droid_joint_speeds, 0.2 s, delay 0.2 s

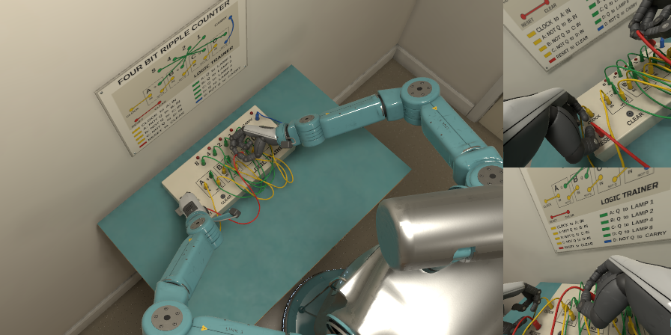R joints 72 32 -92 90 22 -20 120, 569 13 157, 3 82 -56, 100 -3 1, 0, tips 18 39 106, 19 53 108, 6 44 64. L joints 97 41 -124 102 34 -39 100, 541 176 88, 2 -19 -98, -100 1 -3, 5, tips 18 -33 106, 18 -61 108, 6 -44 73. Torso joints 340. Base. Camera 151 345 1387, 27 -26 -93, -69 -73 0

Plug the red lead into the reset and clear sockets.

[-0.38, -0.48, 0.26, -0.06, -0.65, -0.53, 0.29, 1.00, 0.000, 0.000, 0.000, 0.000, 0.000, 0.000, 0.000, 0.000, 0.000, 0.05, 0.02, -0.44, -0.64, 1.35, 1.16, -1.31, 0.95, 0.000, 0.000, 0.000, 0.000, 0.000, 0.000, 0.000, 0.000, 0.000, 0.011, 0.000, 0.000, 0.00]
